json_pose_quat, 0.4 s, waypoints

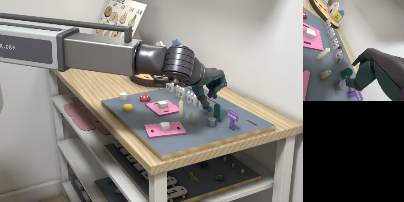R 658 -372 82, 40 0 -92, 74 60 32, 22, tips 15 19 122, 15 76 123, 7 36 87, -8 32 78, -18 32 70. Base. Camera 16 -1266 505, 42 83 -36, 89 -46 -3
{"arm": {"position": [0.658, -0.372, 0.082], "rotation": [0.182, 0.439, 0.875, 0.090], "gripper": 0.022, "thumb": [0.015, 0.019, 0.122], "index": [0.015, 0.076, 0.123], "middle": [0.007, 0.036, 0.087], "ring": [-0.008, 0.032, 0.078], "little": [-0.018, 0.032, 0.070]}, "base": [0.000, 0.000, 0.000]}

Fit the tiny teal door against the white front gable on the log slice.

{"arm": {"position": [0.653, -0.372, 0.080], "rotation": [0.282, 0.251, 0.923, 0.072], "gripper": 0.021, "index": [0.015, 0.075, 0.123], "ring": [-0.008, 0.031, 0.077], "little": [-0.018, 0.033, 0.071]}}
